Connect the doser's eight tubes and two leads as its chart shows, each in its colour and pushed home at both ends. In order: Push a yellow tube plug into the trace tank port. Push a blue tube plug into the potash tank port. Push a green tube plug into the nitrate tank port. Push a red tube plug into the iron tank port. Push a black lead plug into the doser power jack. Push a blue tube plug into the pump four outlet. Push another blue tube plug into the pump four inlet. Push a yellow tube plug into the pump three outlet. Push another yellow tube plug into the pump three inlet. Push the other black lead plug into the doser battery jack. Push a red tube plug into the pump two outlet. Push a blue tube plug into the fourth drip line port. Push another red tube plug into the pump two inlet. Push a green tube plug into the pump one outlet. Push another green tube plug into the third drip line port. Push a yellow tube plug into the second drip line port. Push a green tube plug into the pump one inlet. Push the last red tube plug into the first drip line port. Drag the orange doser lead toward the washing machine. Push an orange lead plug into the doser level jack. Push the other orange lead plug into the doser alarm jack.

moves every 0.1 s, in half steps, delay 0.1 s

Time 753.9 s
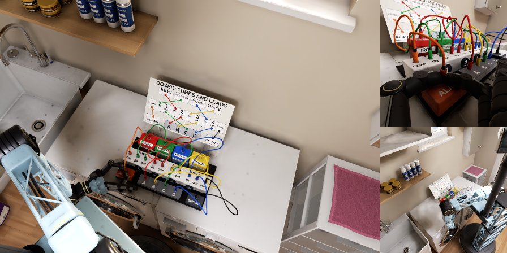C562 R435838370589500546546500411006t500484658i530608670m500513661r470596676e365723347

Rt500491500i500507495m500507500r500512494
Rt500491500i500511491r500519489
Rt500493499i500510492m500504499r500522486
Rt500499499i500509493r500516489
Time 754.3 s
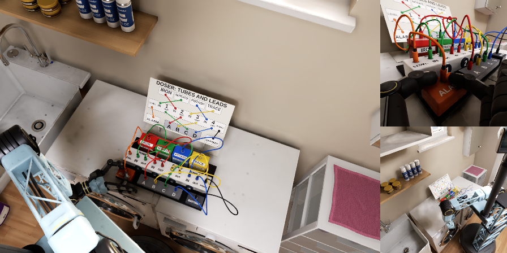C562 R435838370589500546546500411020t500476658i530614666m500519661r470609669e365724347

Rt500502500i500508493r500511492
Ri500509492r500506495
Rt500502500i500505496
R497498498i500503497r500502498
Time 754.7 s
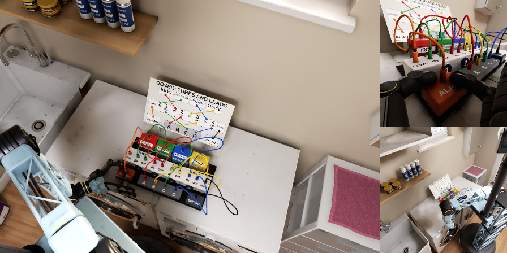C562 R435838370589500546546500411020t500477658i530619662m500520660r470623659e365724347

R484498491t500501500i500505496
R469490483r500502498
R456472476r500503497
R452450476499502502500
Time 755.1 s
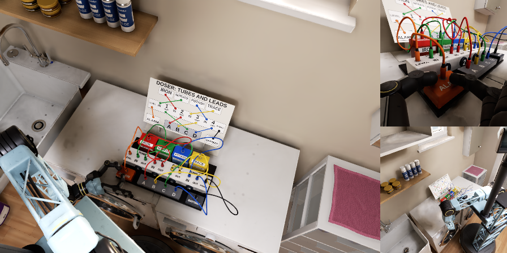C562 R431837368589500546546500411020t500477658i530624658m500520660r470622659e363723346

R454422476498504503500
R458404481496510507500
R460404489495516513500
R463410497492520518500t500499500
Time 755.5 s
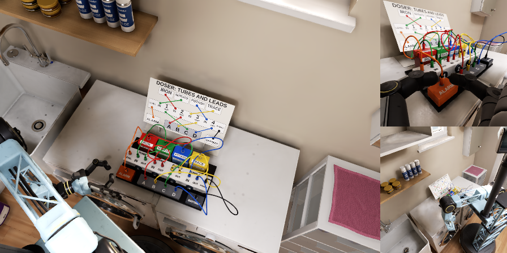C562 R421820363590505542542500409019t500478658i530624657m500520660r470622659e362705343

R457416499493522521500t500498500m500502500
R448420499494524519500t500499500m500501500
R448432499495522518500t500497500m500503500
R456448501497518514500
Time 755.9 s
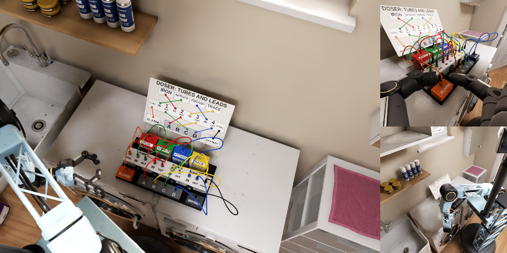C562 R411803362594521528529500404022t500476658i530624657m500521660r470622659e371679345

R474466502498512508500
Rm500501500
R500498500500502500500
hold
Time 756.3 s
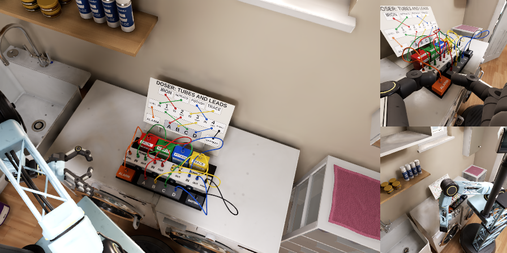C562 R407797362594526521522500402026t500474658i530624657m500524660r470622659e376669344

hold
hold
hold
hold
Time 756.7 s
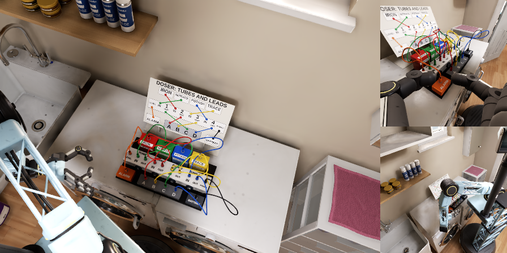C562 R407797362594526521522500402026t500474658i530624657m500524660r470622659e376669345

hold
hold
hold
hold
